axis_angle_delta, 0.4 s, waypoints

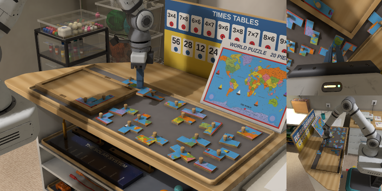R 554 -105 78, 0 0 -100, 79 61 0, 10. Base. Camera -355 -1034 667, 63 64 -44, 71 -71 0

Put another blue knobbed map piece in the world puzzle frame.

position: -2.2 3.2 2.3; rotation: 0.00 -0.01 1.00 24.9; gripper: 0.6
base: 0.0 0.0 0.0
